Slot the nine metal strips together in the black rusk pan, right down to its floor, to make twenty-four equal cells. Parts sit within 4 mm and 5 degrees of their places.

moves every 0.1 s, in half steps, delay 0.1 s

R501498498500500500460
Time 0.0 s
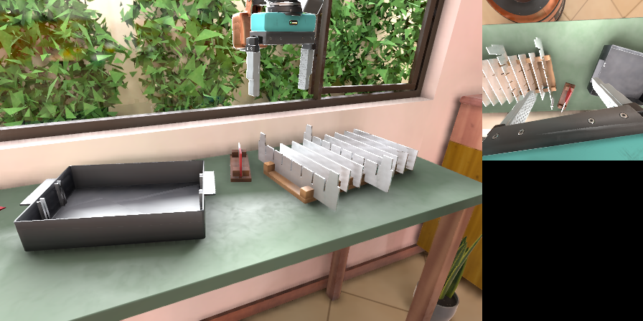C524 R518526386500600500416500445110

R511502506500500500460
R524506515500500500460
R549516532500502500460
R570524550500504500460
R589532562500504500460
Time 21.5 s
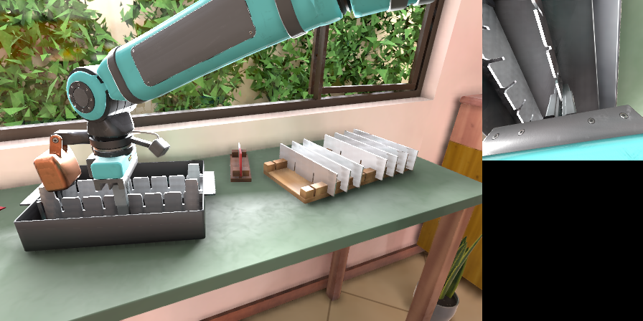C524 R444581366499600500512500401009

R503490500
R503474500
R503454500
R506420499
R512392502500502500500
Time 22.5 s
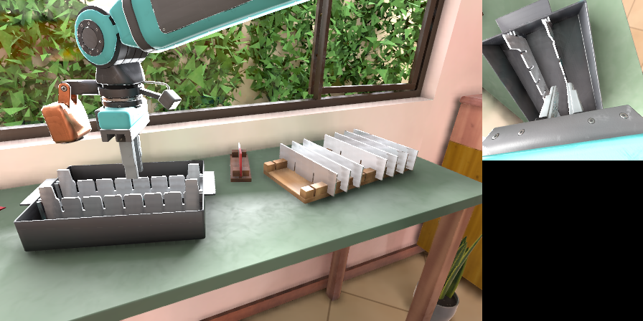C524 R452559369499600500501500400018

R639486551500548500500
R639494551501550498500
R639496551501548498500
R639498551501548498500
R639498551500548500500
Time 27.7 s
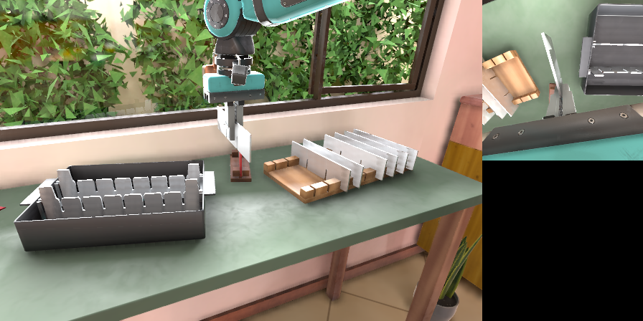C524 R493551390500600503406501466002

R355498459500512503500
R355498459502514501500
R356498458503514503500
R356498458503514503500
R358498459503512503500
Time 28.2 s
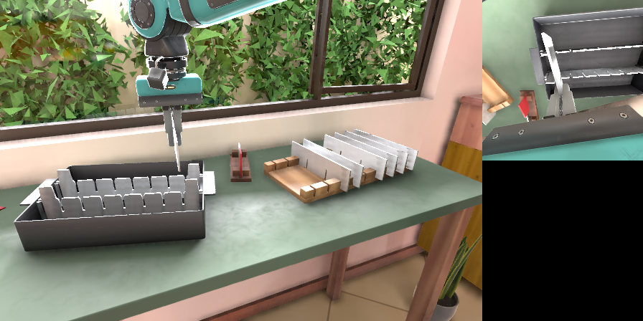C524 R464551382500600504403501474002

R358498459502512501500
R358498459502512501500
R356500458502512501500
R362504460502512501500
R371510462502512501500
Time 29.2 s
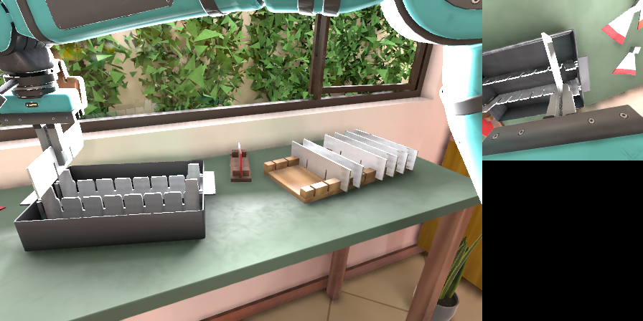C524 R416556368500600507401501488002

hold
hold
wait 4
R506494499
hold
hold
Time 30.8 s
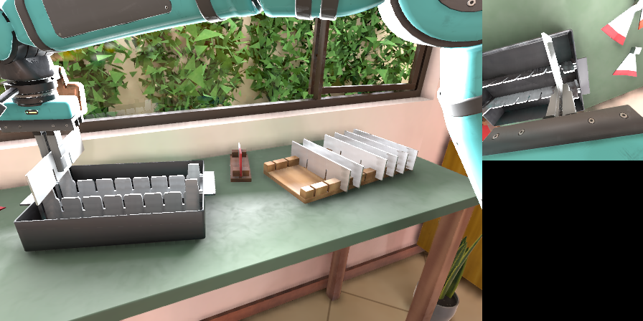C524 R416559368499600507401500488002

R504534495
R504526493
R504522495497500500500
R503518497493500499500
R502518501488500498500
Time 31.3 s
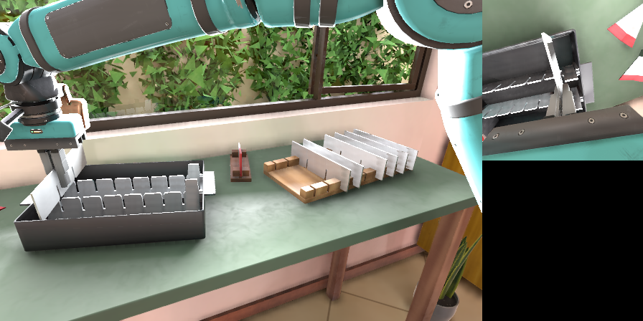C524 R416566367499600506401500488002

R502522504488500498500
R502534504
R503544503
R503550500
R501550498
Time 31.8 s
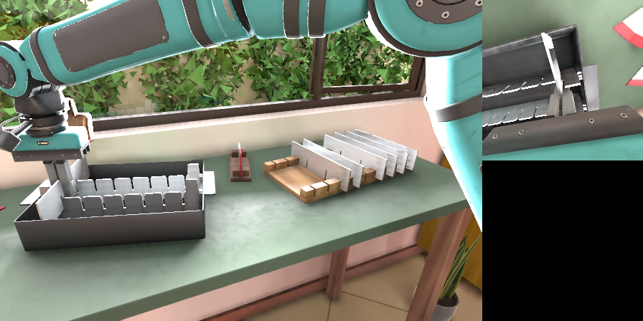C524 R416573368500600500401500488002

R501540498
R501526498
R503512500
hold
hold
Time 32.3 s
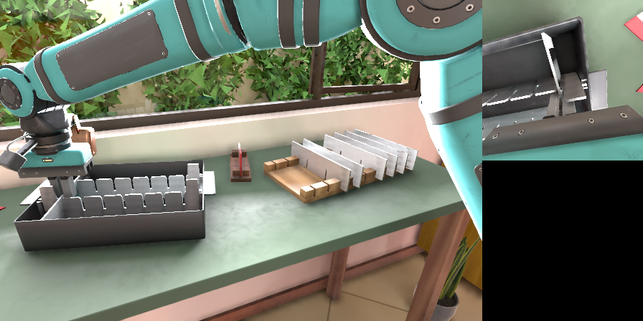C524 R416580368500600500401500488002

R503500500
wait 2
R501500498500500500516
R501498498
hold
R503490500
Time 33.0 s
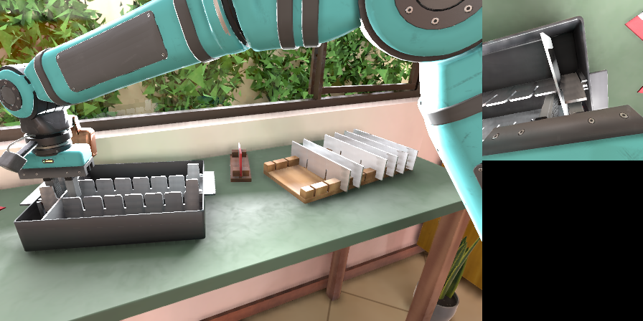C524 R416581368500600500401500488018

R503474500
R503452500
R507418501
R516392503
R544386513500496500500
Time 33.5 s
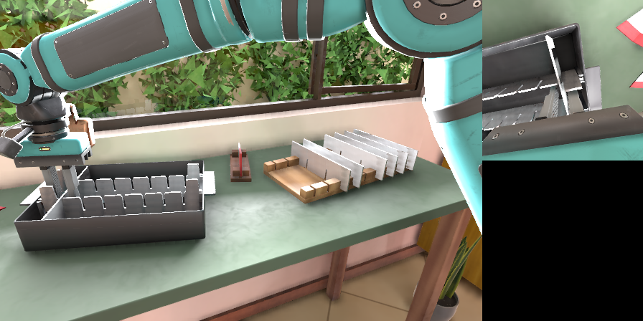C524 R416573368500600500401500488018

R578400522500492500500
R608428532500490500500
R627454537500490500500
R638476540500490500500
R640488540500488500500
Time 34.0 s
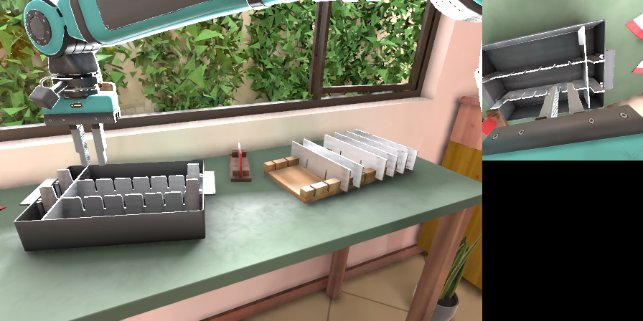C524 R433557373500600500401500483018

R643494540500488500500
R643496540500488500500
R643496540501488498500
R642496541501488498500
R642496541501488498500
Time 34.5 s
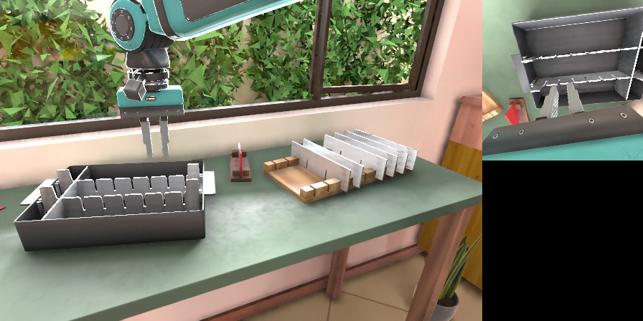C524 R461556382500600500403500475018

R642496541500488500500
R644496542500490500500
R645498541500490500500
R643498540501490498500
R643498540501488498500
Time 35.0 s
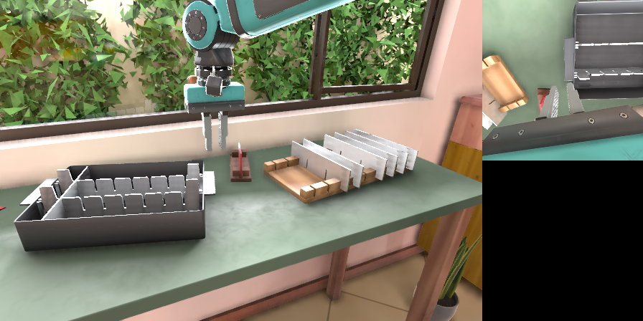C524 R489556390500600500405499468018

R642496541501488498500
R642496541500488500500
R642498541500488500500
R642500541500488500500
R642502541501488498500
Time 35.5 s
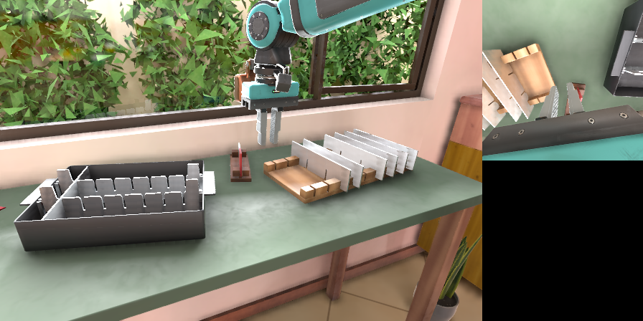C524 R517556399499600499408499460018

R640504540501490498500
R633512536501490498500
R618518532501490498500
R591526525
R560530518
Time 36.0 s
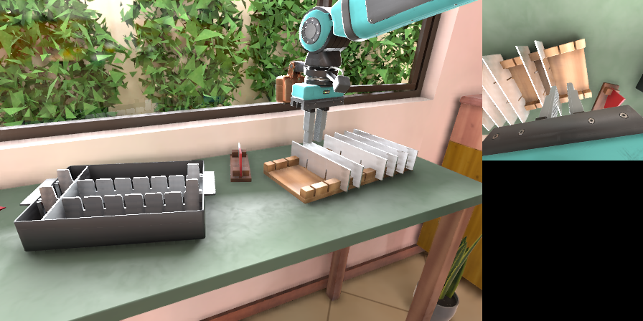C524 R543559407499600500411499454018

R534522509
R515512504
hold
hold
hold
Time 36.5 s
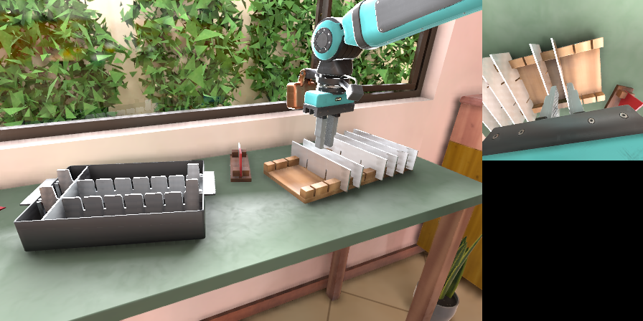C524 R549562409500600500412500453018

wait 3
R500498497
hold
hold
R500526497
R500552497
R500576497
R500578500
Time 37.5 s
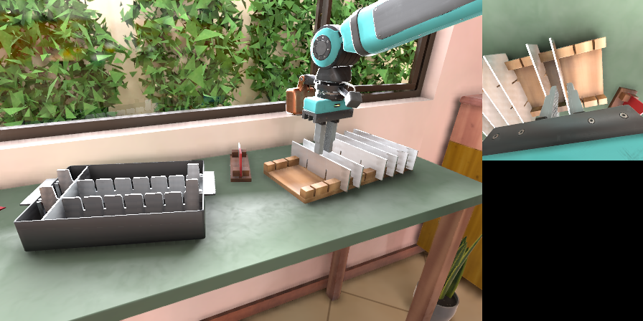C524 R549567409500600500412500453018

R501564498
R501542498
R501522498
hold
hold
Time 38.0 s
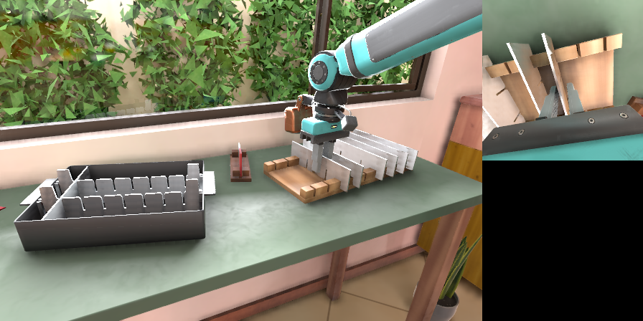C524 R549578409500600500412500453018

hold
hold
R501498498500500500482
hold
hold
hold
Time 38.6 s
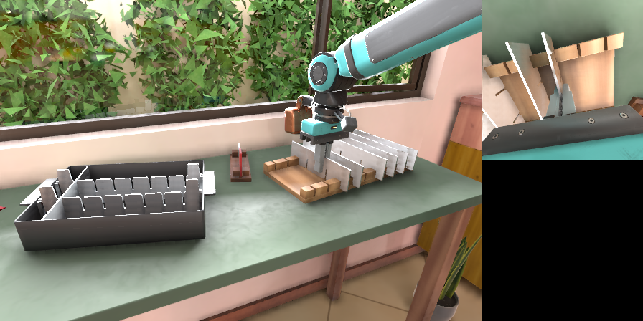C524 R549578409500600500412500453002

R501486498
R501464498
R501430498
R501396498
R485378493
R456380485502502501500
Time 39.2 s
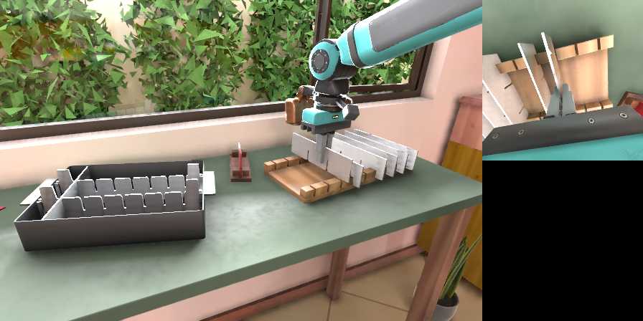C524 R549570409500600500412500453002

R421402474502506501500
R390434464502508501500
R371462459502512501500
R361482456502512501500
R357492453502514501500
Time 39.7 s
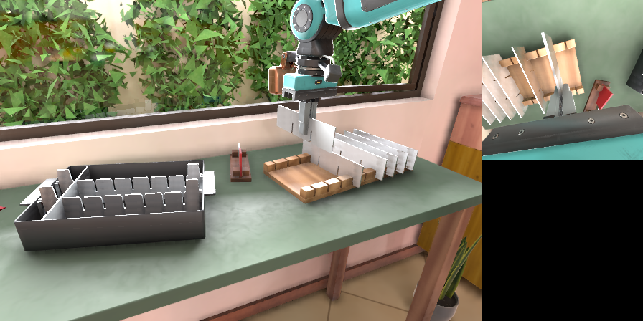C524 R533552404500600501410500456002

R356496452500512503500
R356498452500512503500
R355498453500512503500
R355500453502514501500
R356498455503514503500
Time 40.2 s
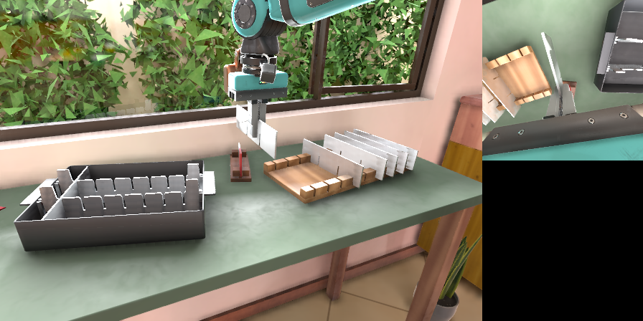C524 R505551395500600502407500464002

R356498455503514503500
R357498453503514503500
R357498453502512501500
R357500453502512501500
R356498455502512501500
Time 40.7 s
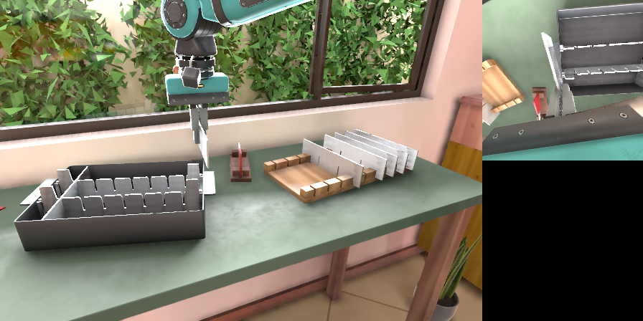C524 R476551385499600504404501473002

R356498455502514501500
R359498454502514501500
R359500454502514501500
R363504455503512503500
R371510459503512503500
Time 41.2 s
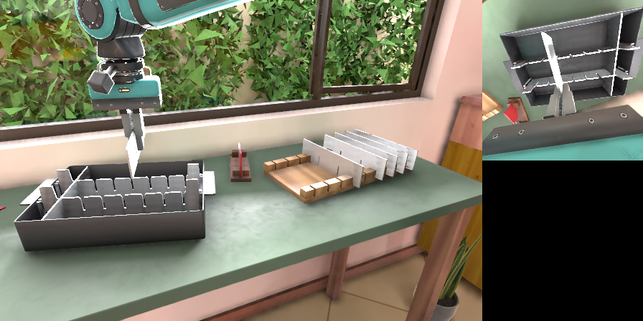C524 R447551376500600506402501482002

R393516464
R419522473500506503500
R450520482
hold
hold
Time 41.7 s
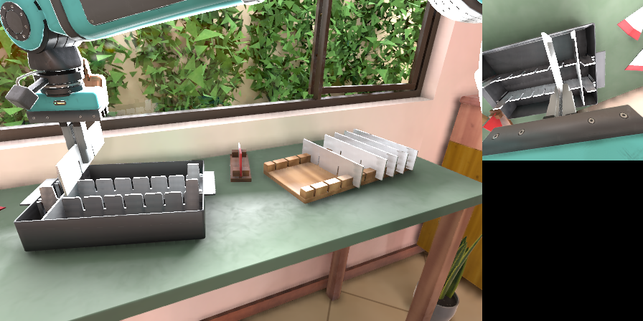C524 R426555369500600507401500488002

hold
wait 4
R504496501
hold
hold
hold
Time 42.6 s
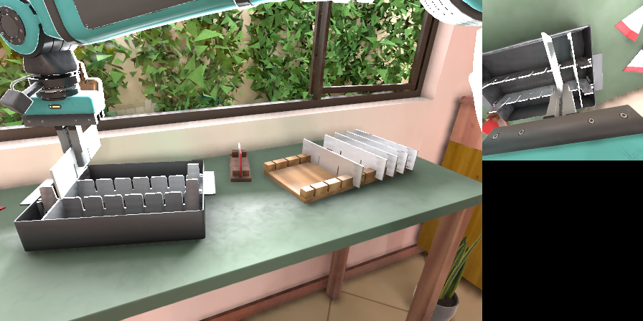C524 R425556369499600507401500488002

hold
R501514498
R501532498
R501544498
R503544497
R504536495
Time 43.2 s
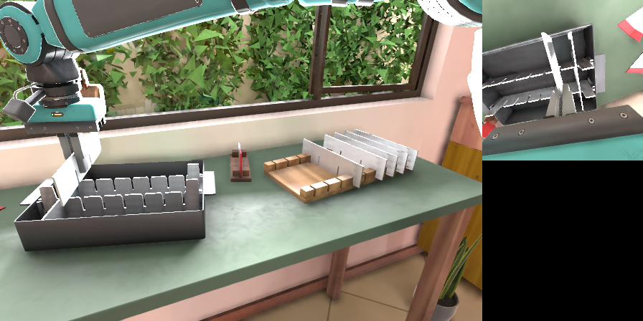C524 R425560369499600507401500488002

R504526495500500500500
R503520497496500499500
R503518497491500498500
R502518501490500500500
R503522503490500500500
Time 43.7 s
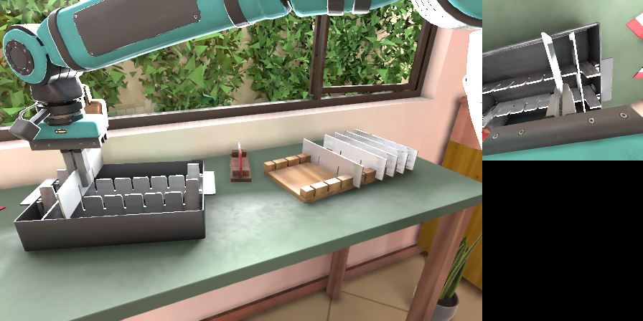C524 R425567368500600505401500488002

R503532503
R502544501
R503552500
R503552500
R503540500
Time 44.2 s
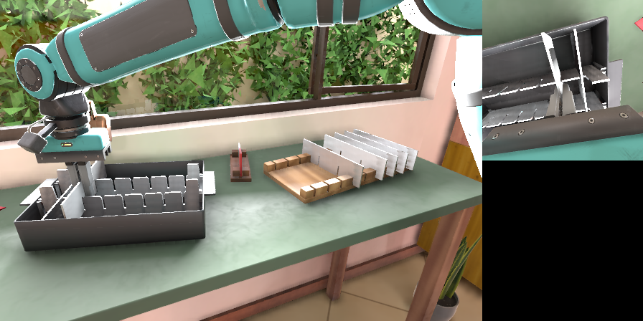C524 R425574369500600500401500488002

R503526500
hold
hold
R503500500
hold
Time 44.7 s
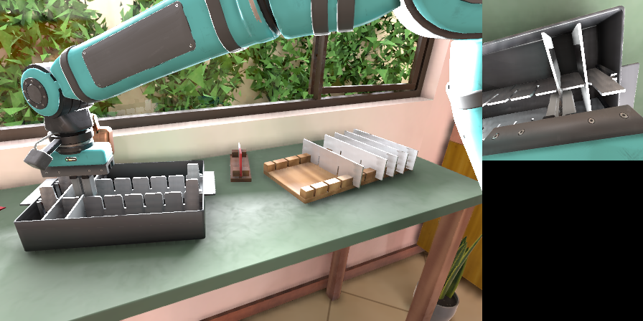C524 R425580369500600500401500488002

hold
R502500501500500500516
hold
R503498500
R503490500
R503472500
R503452500
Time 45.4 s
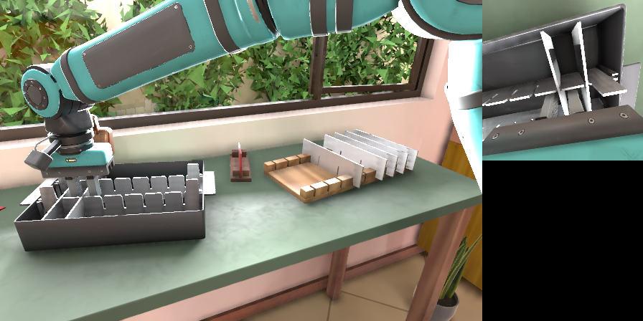C524 R425580369500600500401500488018

R506418499
R515392504
R544388513500496500500
R578400525500494500500
R609428535500490500500
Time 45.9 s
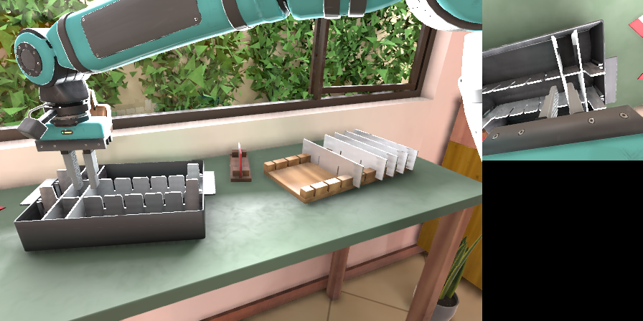C524 R427566369500600500401500488018

R628454540500490500500
R636476542500488500500
R641488543500488500500
R642494544500488500500
R642496544501488498500
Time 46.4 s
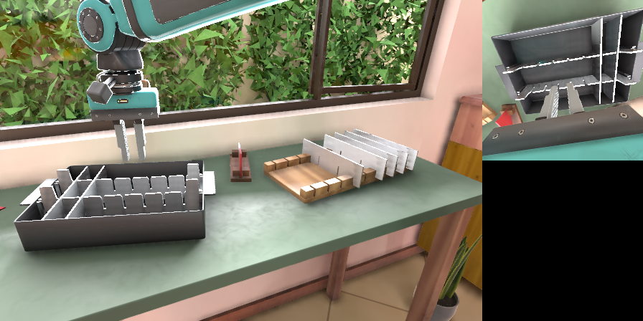C524 R451556378500600500402500481018

R642496544501490498500
R641496546501490498500
R641496546500490500500
R642498544500488500500
R642498544500488500500
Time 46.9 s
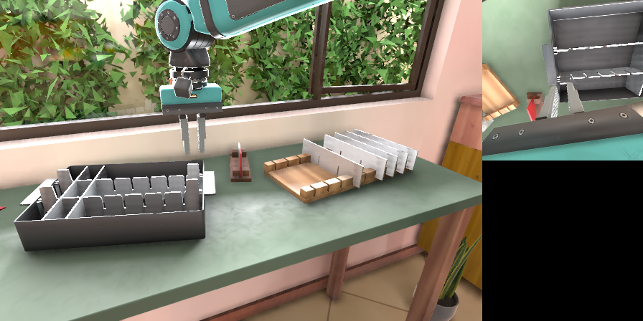C524 R478556387500600500404500473018

R642496544501488498500
R642496544501488498500
R642498544501488498500
R642498544500488500500
R641498546500488500500
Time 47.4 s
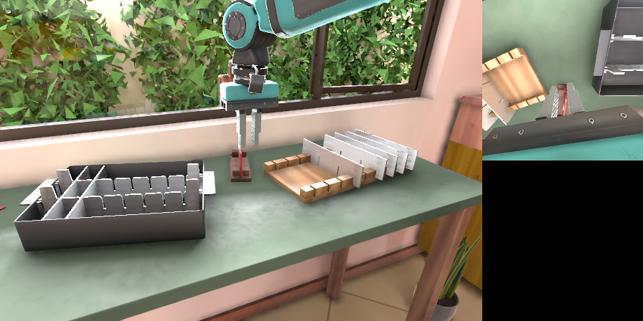C524 R506556396500600500406500465018

R639498544501490498500
R639498544501490498500
R641500546501488498500
R639504544501488498500
R632512541501490498500
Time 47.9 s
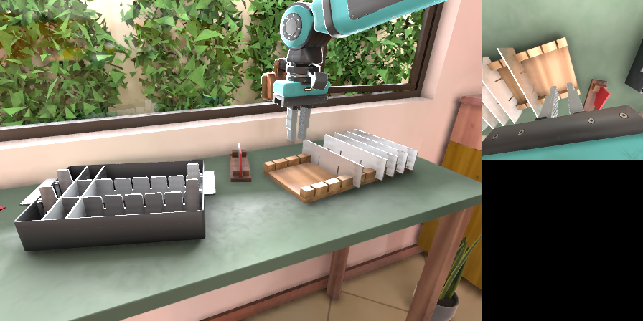C524 R534556406500600499409499458018

R619520535501490498500
R591526528
R562530519
R532522511
R515512504
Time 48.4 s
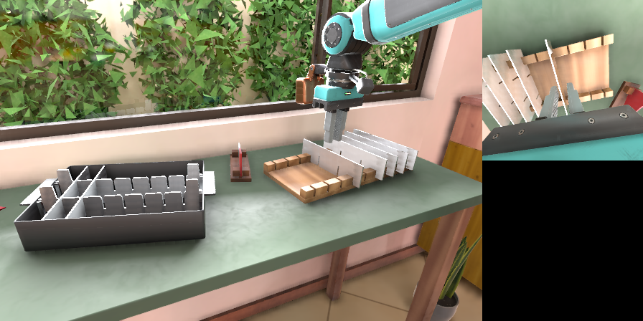C524 R556561413500600500412499453018

hold
hold
R501498498
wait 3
R500498497
hold
hold
R500526497
R500552497
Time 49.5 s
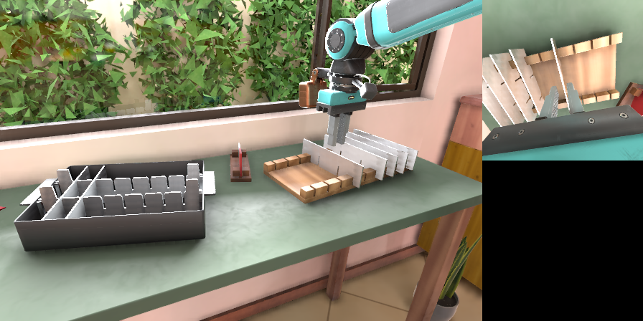C524 R557562414500600500412500453018

R498574499
R500578500
R501564498
R501544498
R503522497
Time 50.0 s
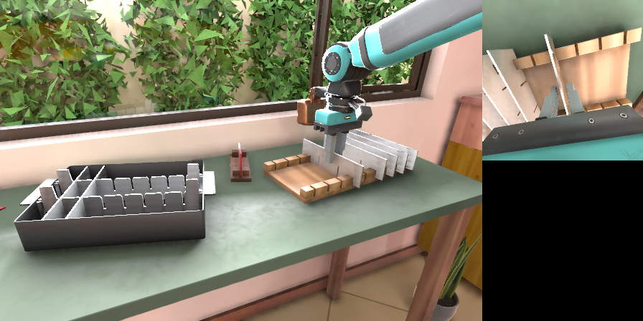C524 R557575414500600500412500453018

R501508498
hold
hold
hold
R501498498500500500482
hold
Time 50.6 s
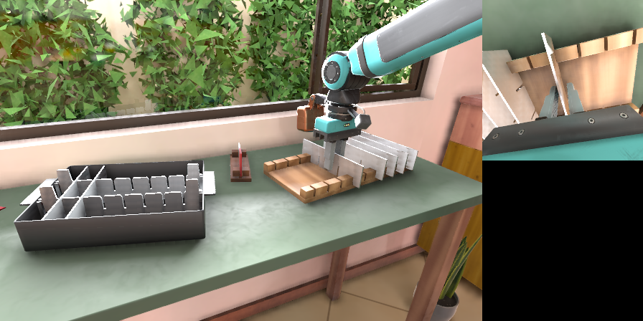C524 R557578414500600500412500453018

hold
hold
R500486497
R500464497
R498430499
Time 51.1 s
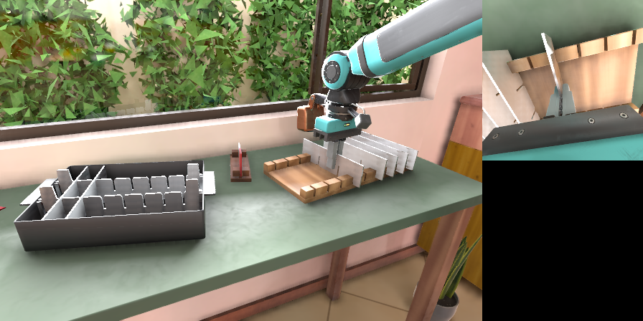C524 R557578413500600500412500453002

R500394500
R484378495
R457380483502502501500
R422404472502506501500
R392434461502510501500
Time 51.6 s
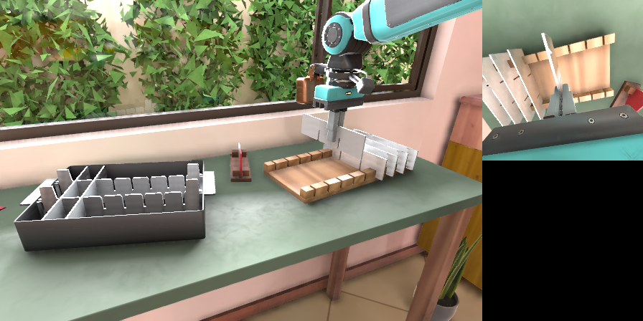C524 R554558412500600500412500453002

R372462455502512501500
R360480450502512501500
R357490448500512503500
R357496448500512503500
R356500449500514503500
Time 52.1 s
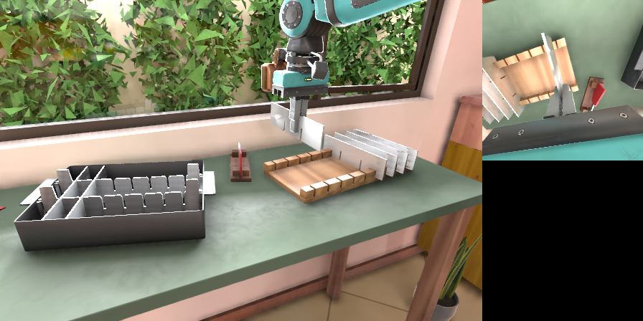C524 R528551403500600502408501460002

R356498449503514503500
R356500449503514503500
R356498449503512503500
R356500449502512501500
R356500449502512501500
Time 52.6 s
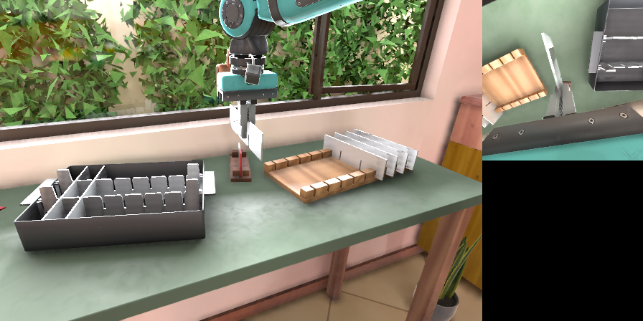C524 R499551393499600504405501469002

R357500450500514503500
R357498450500514503500
R358498449500514503500
R358498449502512501500
R358500449502512501500
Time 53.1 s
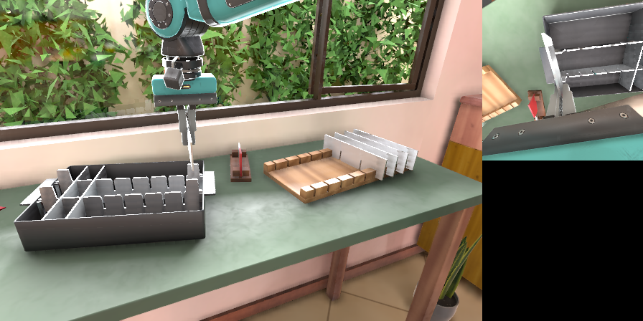C524 R470551383499600505402500478002

R357500450503512503500
R363504453503512503500
R371510456502512501500
R392516461502510501500
R419522470
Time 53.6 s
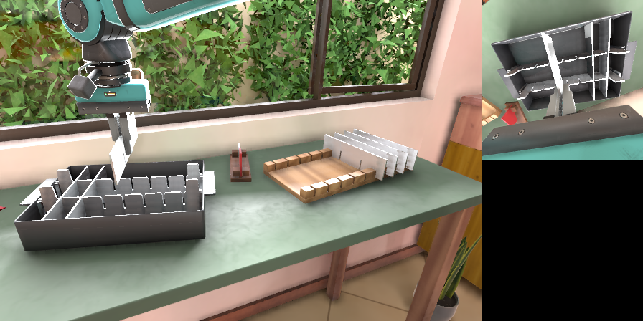C524 R443552373500600506401500486002

R451520481
R475510490
hold
hold
R503498500
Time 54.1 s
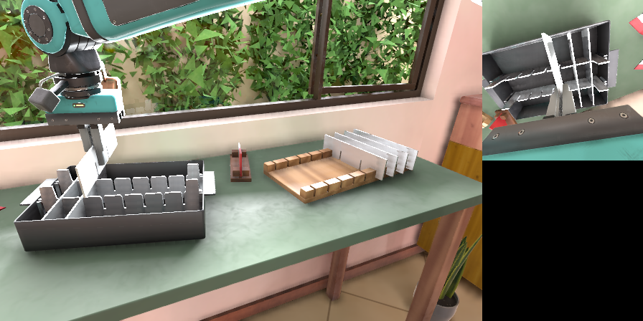C524 R434556370499600507401500488002

hold
hold
hold
hold
R504496501
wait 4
R503514500
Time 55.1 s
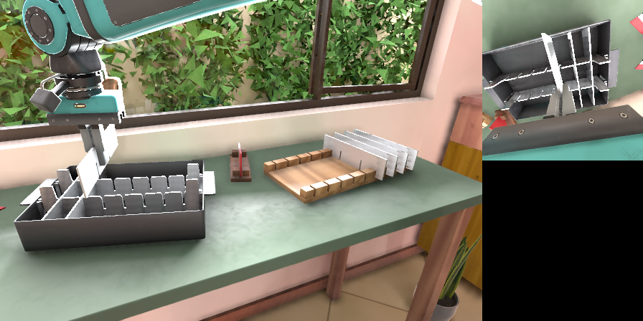C524 R434556370499600507401500488002

R503534500
R504544498
R503542497
R504534495
R502526494
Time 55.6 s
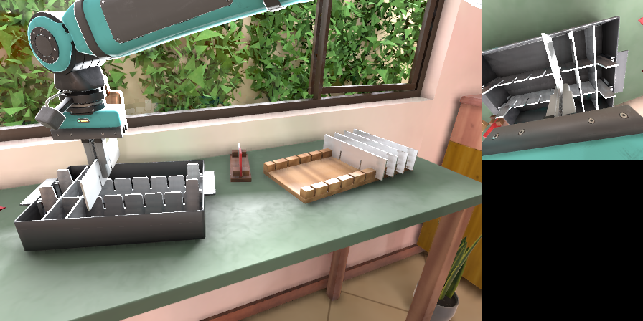C524 R434563370499600507401500488002

R501520496497502500500
R503516497493502499500
R503518500488500498500
R503524503488500498500
R503534503
